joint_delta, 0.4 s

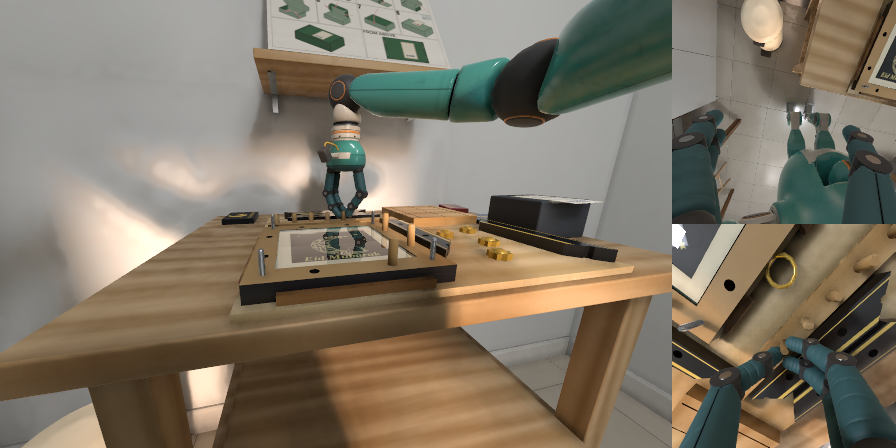R joints 103 56 -56 71 83 -99 1, 633 -238 842, 0 0 -100, 82 57 0, 0, tips 0 -9 146, 12 10 148, -12 6 145. L joints 149 83 -76 120 -50 104 -15, 359 192 1069, 0 0 -100, 0 -100 0, 126, tips 0 75 145, 12 -74 147, -12 -74 147. Torso joints 352. Base. Camera 178 -35 925, 91 -36 -22, -37 -93 0

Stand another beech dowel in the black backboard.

R522506510507510471508500t500505498i500492497m500499499
